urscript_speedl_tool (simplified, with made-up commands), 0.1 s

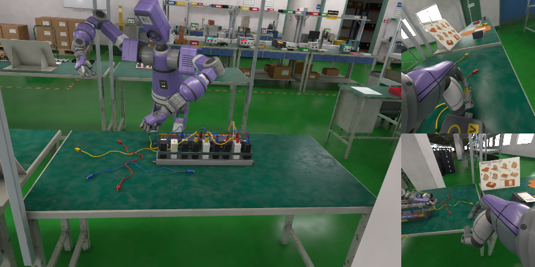R -576 426 1647, 63 77 -10, -19 3 -98, 9, tips 17 30 107, 18 64 108, 6 44 74, -10 40 66. L -226 627 1399, -25 94 22, 83 10 56, 2, tips 16 -34 106, 19 -57 109, 7 -44 69, -10 -41 62. Base. Camera 692, 3 40 91, 100 -7 0

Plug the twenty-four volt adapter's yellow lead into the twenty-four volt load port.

right: speedl(in_tool([0.000, 0.000, 0.000, 0.00, 0.00, 0.00]), a=5)
right: rq_move(231)
right: set_thumb([0.000, 0.000, 0.000])
right: set_index([0.000, 0.000, 0.000])
right: set_middle([0.000, 0.000, 0.000])
right: set_ring([0.000, 0.000, 0.000])
left: speedl(in_tool([0.029, -0.027, 0.135, -0.15, 0.43, -0.25]), a=5)
left: rq_move(253)
left: set_thumb([0.000, 0.000, 0.000])
left: set_index([0.000, 0.000, 0.000])
left: set_middle([0.000, 0.000, 0.000])
left: set_ring([0.000, 0.000, 0.000])
set_base([0.000, 0.000, 0.00])
